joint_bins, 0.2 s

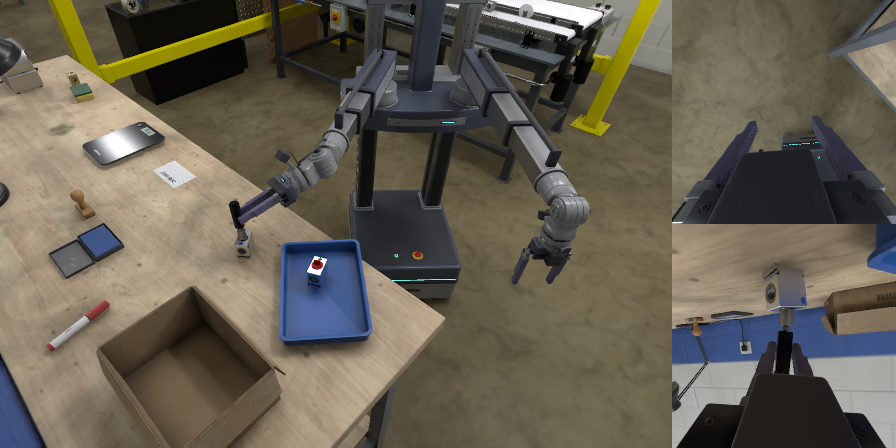R joints 20 97 92 -68 -39 -95, 732 -563 1009, 54 -81 -24, 84 50 21, 23. L joints 0 155 187 0 -90 0, 793 170 828, 0 0 -100, 0 -100 0, 80. Torso joints 577. Camera 1444 -356 1663, -72 2 -69, 2 100 0

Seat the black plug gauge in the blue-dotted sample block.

126 130 130 128 123 115 0 128 128 128 128 128 128 255 128
